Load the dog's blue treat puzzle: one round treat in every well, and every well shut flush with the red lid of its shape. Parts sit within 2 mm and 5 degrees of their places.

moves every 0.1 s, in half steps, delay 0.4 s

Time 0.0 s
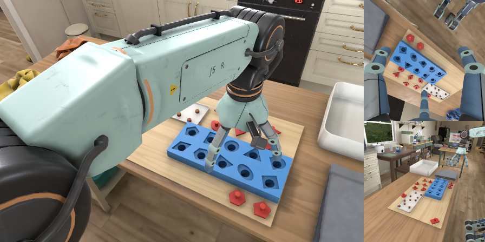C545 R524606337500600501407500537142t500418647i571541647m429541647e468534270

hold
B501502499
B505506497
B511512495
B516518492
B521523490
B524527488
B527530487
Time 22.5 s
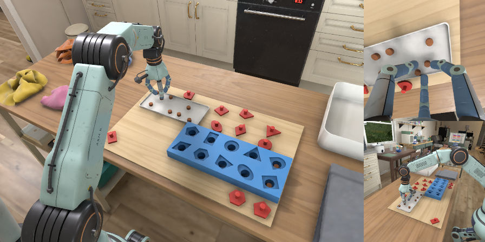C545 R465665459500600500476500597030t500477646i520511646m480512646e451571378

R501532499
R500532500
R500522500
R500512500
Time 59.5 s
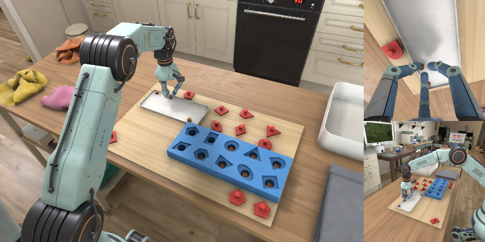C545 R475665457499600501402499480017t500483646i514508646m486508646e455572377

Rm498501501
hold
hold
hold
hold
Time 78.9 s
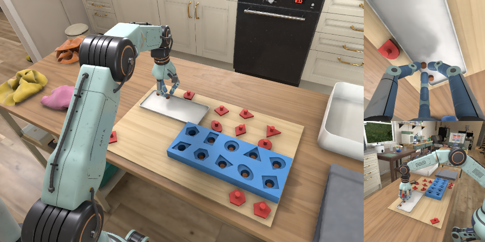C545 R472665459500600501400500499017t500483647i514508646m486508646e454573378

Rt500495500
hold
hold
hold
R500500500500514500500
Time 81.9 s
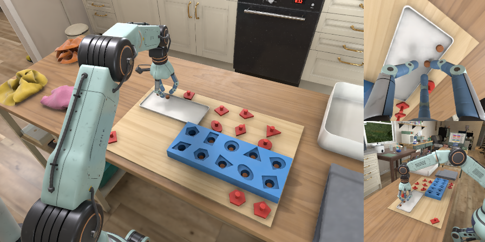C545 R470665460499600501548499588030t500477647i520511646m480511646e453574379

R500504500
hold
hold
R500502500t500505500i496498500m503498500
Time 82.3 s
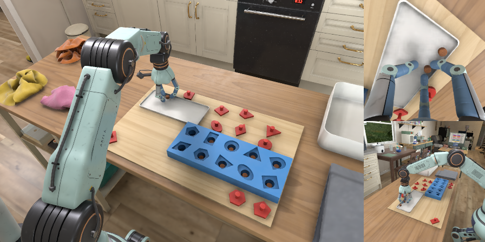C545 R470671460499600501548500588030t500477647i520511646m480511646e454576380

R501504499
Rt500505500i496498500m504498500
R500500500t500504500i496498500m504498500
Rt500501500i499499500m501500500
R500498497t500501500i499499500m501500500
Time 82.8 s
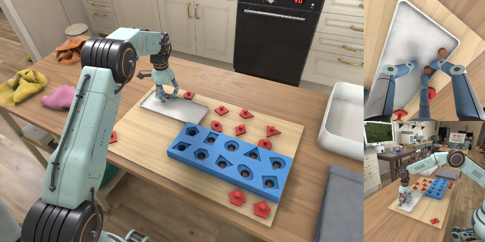C545 R470672460499600501548500588028t500478647i519511646m481511646e454576380

R504488486i499500499
R507476469t500501499i498499499m501499499
R512468441
R516468419t500501500
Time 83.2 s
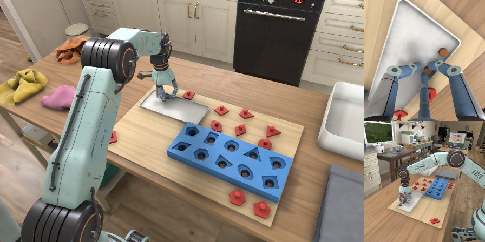C545 R470672460499600501548500588018t500484647i515509647m485509646e454576380

R519474410499500501500i499500500m501500500
R520478408
R521480406496500501500
R520482405
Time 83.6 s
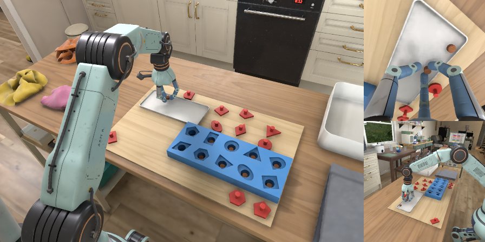C545 R472668453500600501548499588017t500485646i515508646m485509646e454568375

R520486405496500501500
R520488405
R521490406496500501500
R523492405496500501500
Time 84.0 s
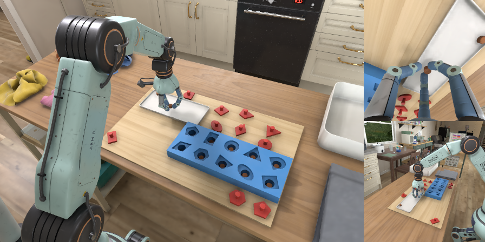C545 R476662433499600501548500588017t500485646i515508646m484509646e455554361

R521496406496500501500
R519502410
R517508420496500501500
R514512437
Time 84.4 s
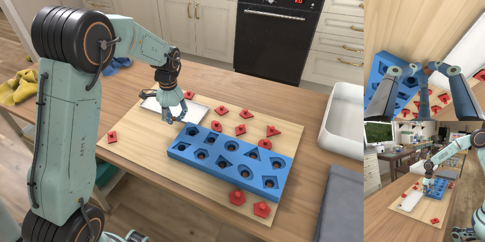C545 R481660412498600499548501588017t500485646i515508646m484509646e454545348

R510518457
R506522476
R502514490
hold
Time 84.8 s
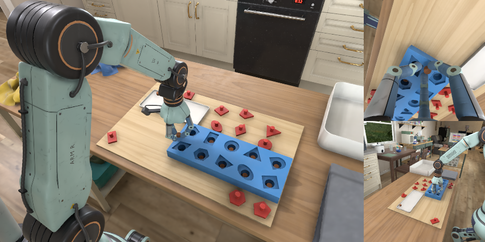C545 R486660392498600498548503588017t500485646i515508646m484509646e453540338

R500500500
hold
hold
Rt500498500i500501500m500501500
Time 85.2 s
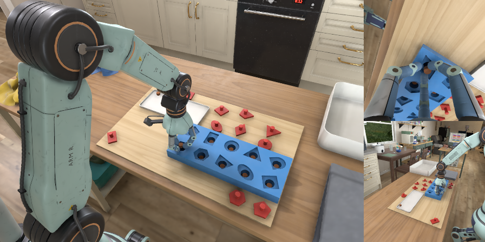C545 R487664386497600497548504588017t500485646i515508646m484509646e453540337

Rt500494500i503502500m497502500
Rt500493500i505503500m496503500
Rt500494500
hold
R500498503
R495490518
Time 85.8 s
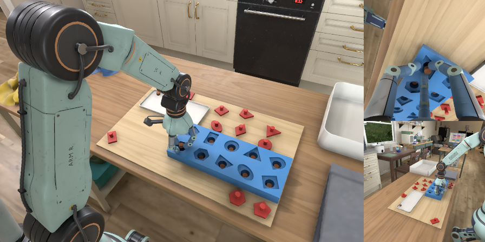C545 R487664385498600497548504588022t500481646i516509646m483510646e453540337

R488482538
R478482565
R471486588
R467494599503500500500
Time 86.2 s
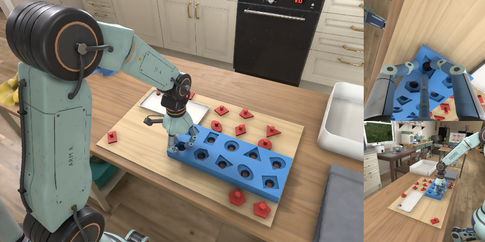C545 R487663386498600497548504588030t500477646i520511646m480512646e453540337

R467496602
R466498603503500500500
R467500602504500499500
R467502602
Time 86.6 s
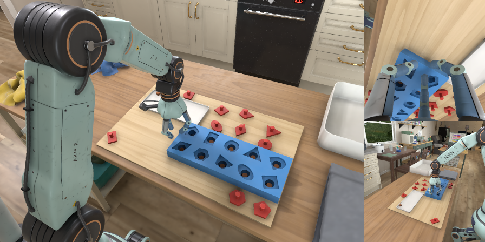C545 R482660402498600496548504588030t500477646i520511646m480512646e453542342

R467504602
R467506602503500500500
R467508602504500499500
R466510600
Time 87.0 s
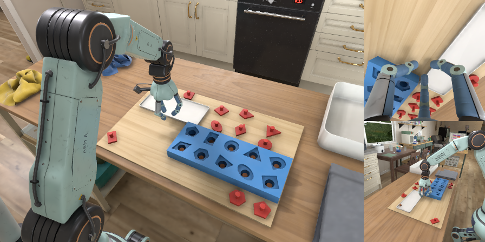C545 R474659424498600498548503588030t500477646i520511646m480512646e453548354

R469510597
R474512585
R478514568504500499500
R483514550
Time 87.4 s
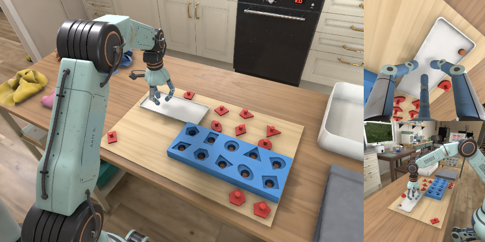C545 R466661446499600499548501588030t500477646i520511646m480512646e452560368

R490514533
R496510517
hold
hold
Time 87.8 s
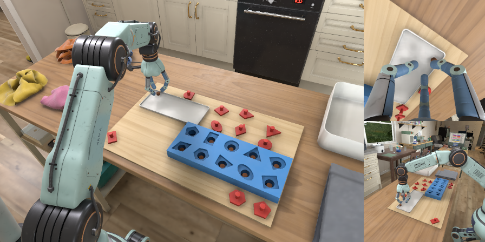C545 R460663463499600500548500588030t500477646i520511646m480512646e449574380

hold
R500516500500506500500
R500532500500510500500
R500532500
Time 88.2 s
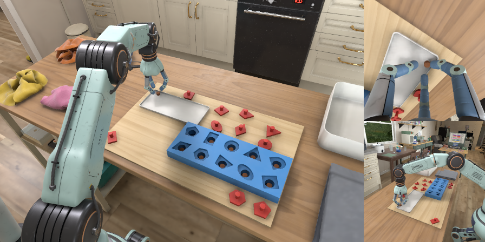C545 R459665467499600501548500588030t500477646i520511646m480512646e448579383

R500522500
R501512499
hold
R500500500
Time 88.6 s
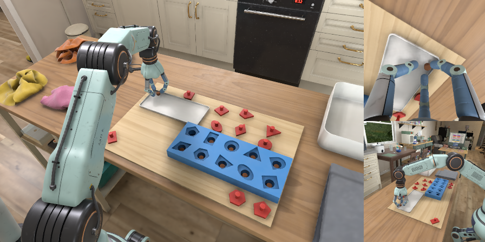C545 R459669467499600501552500586030t500477646i520511646m480512646e449580384

hold
Rt500505500i496498500m504498500
R500502500
R499504501t500505500i496498500m504497500
Rt500502500m502499500
Rm501499500
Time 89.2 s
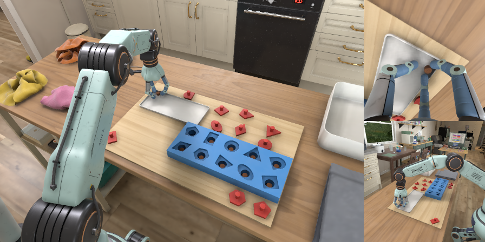C545 R460671466499600501552500586030t500477646i520511646m480512646e449581384

Rt500502500i497499500m502499500
R503498497t500501500i499499500m501499500
R508488488m501499499
R516476473500498500500i499500499
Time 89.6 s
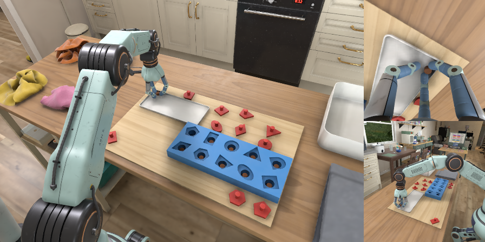C545 R459672467499600501552500586020t500482646i516509647m484509647e449581384

R530470449500488500500i499500499
R544470432500476500500
R548472422499460499500m501500500
R549476419497448497500
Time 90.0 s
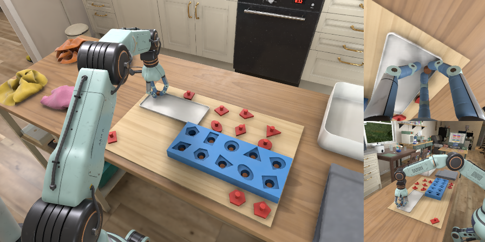C545 R461670465499600501551500586018t500484646i515508647m485508646e449580383

R549480419496440498500
R550482418496432498500
R550486418496428498500
R550488418496430498500
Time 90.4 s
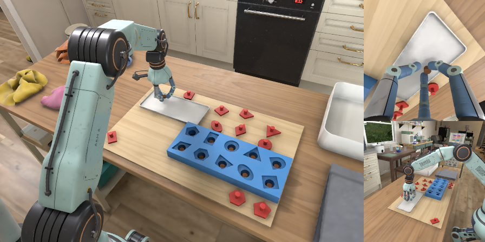C545 R470664450500600501530499595018t500484646i515508646m485508646e452566373

R550490418496430498500
R550492418496428498500
R549498419496432498500
R548502422496436498500
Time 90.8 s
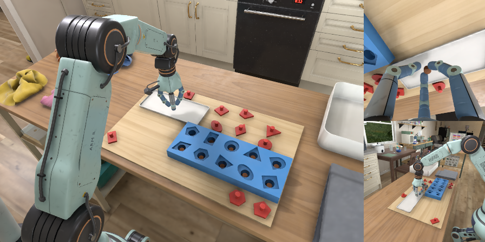C545 R481660432502600500480500598018t500484646i515508646m485508646e455555362

R542508430494444500500
R534512445496454498500
R522518464497466500500
R513520478497476500500
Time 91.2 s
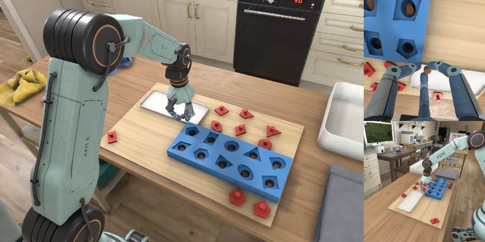C545 R492659414503600500434502575018t500484646i515508646m485508646e457548351

R506514492499488499500
hold
hold
hold
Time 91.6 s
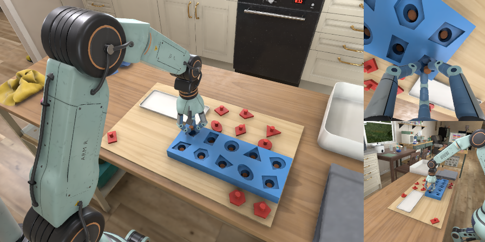C545 R499663403504600499414504550018t500484646i515508646m485508646e459546347

Rt500499500
Rt500497500i502502500m498501500
Rt500495500i504503500m496503500
Rt500495500i504503500m496503500
hold
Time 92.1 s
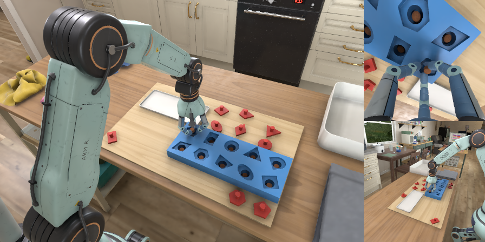C545 R500664403504600499412504548018t500483646i515508646m485508646e460546347

Rt500498500
R500492500
R500478500500500503500
R500466500501500504500
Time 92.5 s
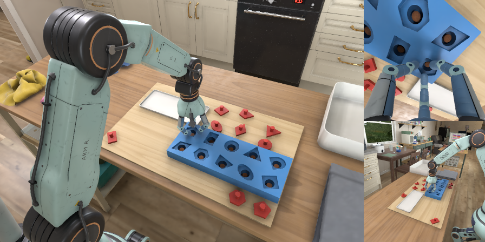C545 R500664403504600499412504548027t500478646i519511646m481511646e460546347

R501458499504500504500
R500462500504500504500
R500470500501500504500
R500482500
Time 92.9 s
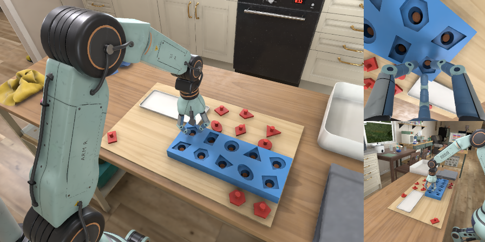C545 R500661403503600499412503548030t500477646i520511646m480511646e459546346

R500492500
R500498500
hold
hold
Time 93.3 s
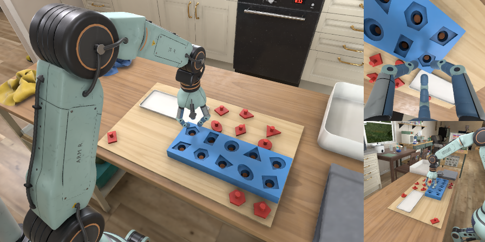C545 R499653403500600501412500548030t500477646i520511646m480511646e457543342

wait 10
R516508509t500497500i503502500m497502500
R536518522
R557530534
R570536542
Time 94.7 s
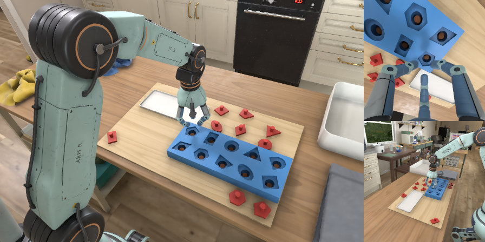C545 R499652403500600501412500548030t500477646i520511646m480511646e457543342

R566534541
R555528534
R540520524
R529514517
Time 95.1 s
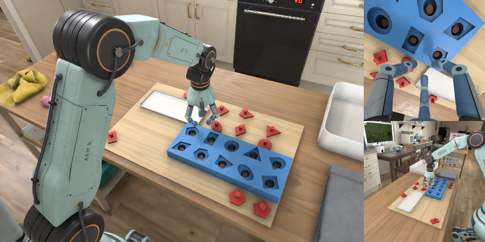C545 R509657408500600500412500548036t500474646i522513646m478513646e463548347

R515506511
hold
hold
R499500499
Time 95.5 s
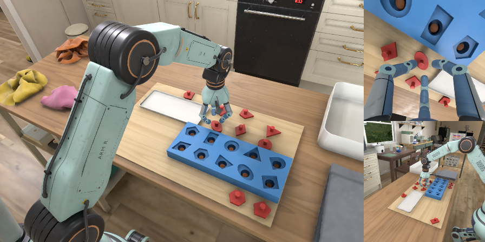C545 R520663415500600500412500548036t500474646i523513646m477513646e471557355

R500502500t500505500i496498500m504498500
R500510500
R500520500t500505500i496498500m504498500
R500526500t500505500i496497500m504497500
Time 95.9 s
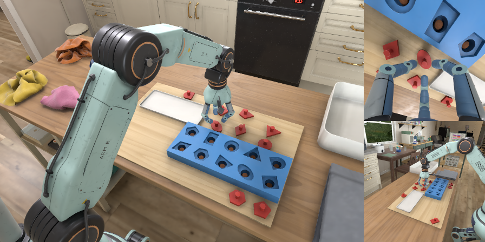C545 R521663416500600501412500548036t500474646i523513646m477513646e472559356

R500528500t500505500m504497500
R500524500t500505500i496497500m504497500
R500516500t500505500i496498500m504498500
R499508499t500505500i496498500m504498500
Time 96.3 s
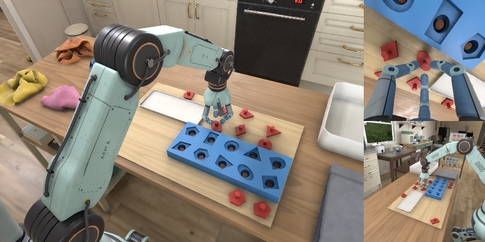C545 R521666416500600501412500548027t500480646i519511646m481511646e473560357

Rt500505500i496498500m504498500
R500500500t500505500i496498500m504497500
R501496499t500501500i499500500m501499500
R502480496t500503498i495497497m505497497
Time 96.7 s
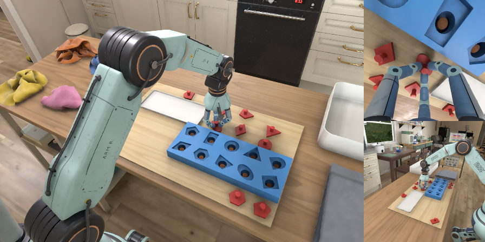C545 R521671416500600501412500548015t500486647i514508646m486508647e474562358

R503460492t500504497i494496496m506496496
R507440472
R514432450501498501500i495497498m505498497
R521442428
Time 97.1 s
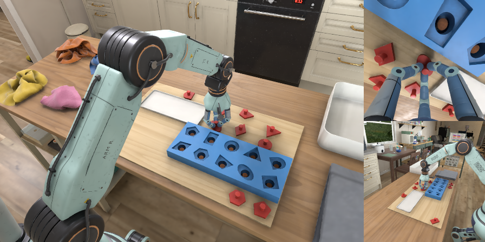C545 R521670416500600501412500548011t500489647i513508647m488507647e474561358

R526460415500498500500
R526476409499496499500
R527488407
R528498405499496501500
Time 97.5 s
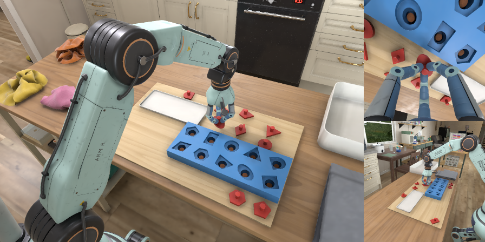C545 R523657408500600502412499547009t500489646i512507646m488506646e471555352

R528506405499496501500
R528512408499496499500
R526518409
R522522422497498500500
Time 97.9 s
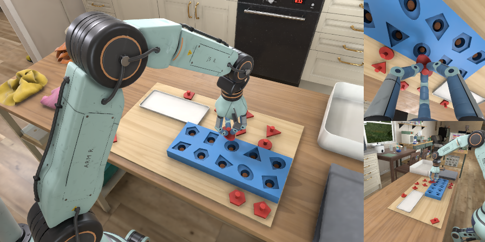C545 R529653387501600502411500545009t500489646i512507647m489507646e469547341

R518522439499498501500
R514524458
R509520474499498499500
R502514487
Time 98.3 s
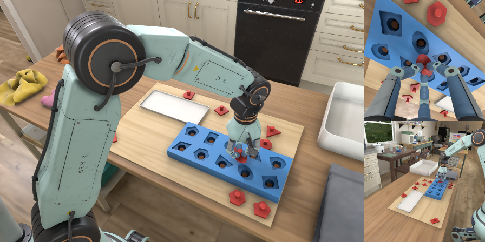C545 R536656367501600502410500543009t500489646i512507647m489507646e470545334

hold
hold
hold
R503500500497498503500
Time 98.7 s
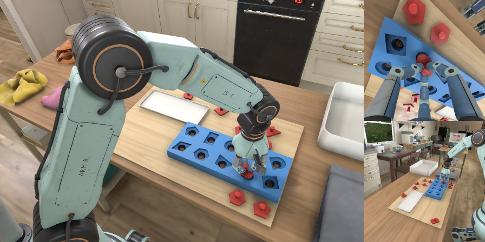C545 R538661359500600501409500541009t500489646i512507647m489507646e473545332

R504500499496496504500
R503502500497498503500
R500504500
R500508500
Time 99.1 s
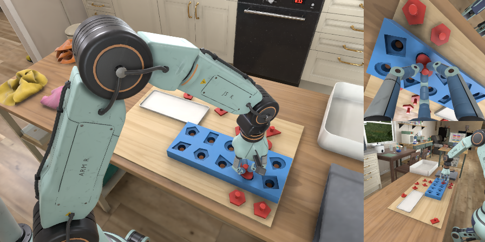C545 R538661359500600501409500541009t500489646i512507647m489507646e473546332

R500512500
R500514500
R500512500
hold
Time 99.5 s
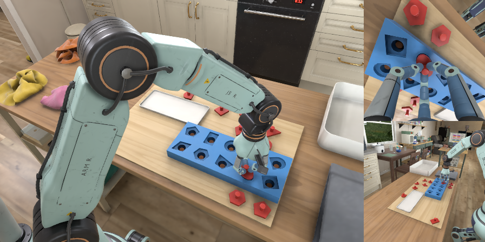C545 R538662359499600499408499540009t500489646i512507647m489507646e474547333

hold
hold
Rt500502499i496498498m503498499
R500498500t500501499i499499499m501499499
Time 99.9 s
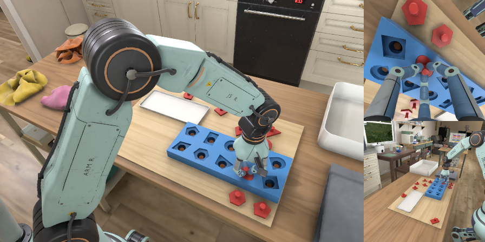C545 R539664359499600499408499540009t500489646i512507647m489507646e476548334

Rt500499500i501501500m499501500
Rt500497500i503502500m497502500
Rt500495500i504502500m496503500
Rt500487500i510506500m489506500
Ri508505500m492505500
R500498500
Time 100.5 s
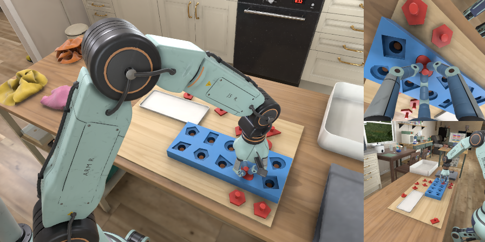C545 R538664359499600499408499540011t500488646i513507647m488507646e476547334

R500486500i502501500
R500474500500502500500
R499472499500512500500
R497476497500526500500
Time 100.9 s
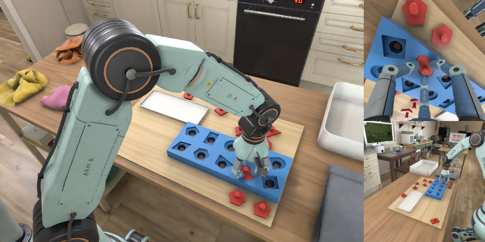C545 R539664359499600499408499540031t500477646i520512647m479512646e476547334

R496478490500542500500
R491478481500554500500
R486486475499564499500
R485494471499572499500
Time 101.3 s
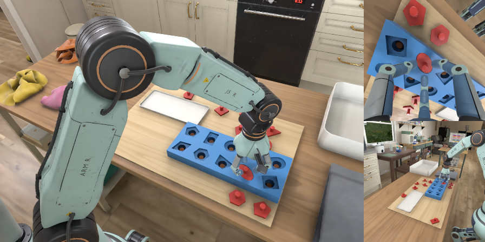C545 R538659359499600499410499544035t500475646i522513647m478513646e473546333

R483502469499574499500
R483508469500574497500
R485514471500574497500
R485516474500574500500
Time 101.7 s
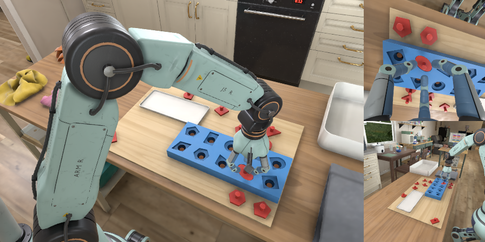C545 R537655355499600500433500574035t500475646i522513647m478513646e470543330

R486518475500572500500
R487520477500568500500
R488518481500556500500
R492518485500546500500
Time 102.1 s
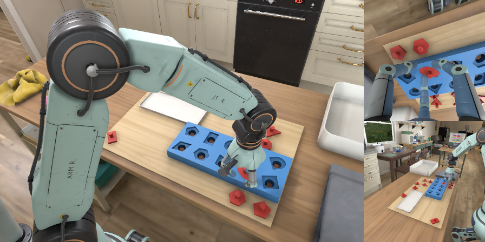C545 R533657348500600500484500599035t500475646i522513647m478513646e467541328

R495516491500534500500
R497512497500524500500
R499506499500514500500
hold
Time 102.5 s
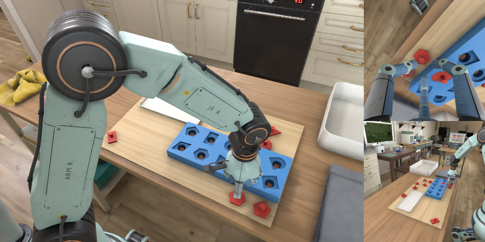C545 R530661343500600501533499594035t500475646i522513647m478513646e467541327

hold
hold
R500510500t500504500i496498500m504498500
R501520499
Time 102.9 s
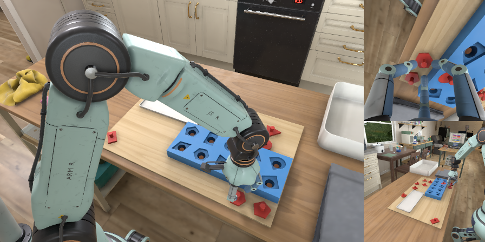C545 R530663342500600501551499586035t500475646i522513647m478513646e468541327

R501526499t500504500i496497500m504498500
R501528499t500504500i496497500m504498500
R501524499t500504500i496497500m504498500
R500516500t500504500i495498500m504497500
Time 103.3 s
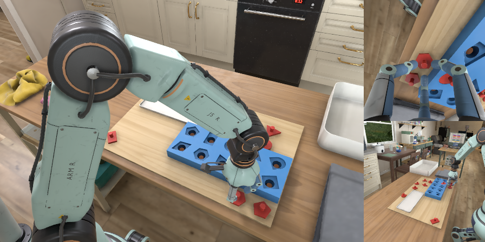C545 R530665342500600501551499586031t500477646i521512647m479512646e468541327

R500508500t500504500i495498500m504497500
Rt500504500i495498500m504497500
Rt500504500i495497500m504498500
R500496500t500504500i495497500m504498500
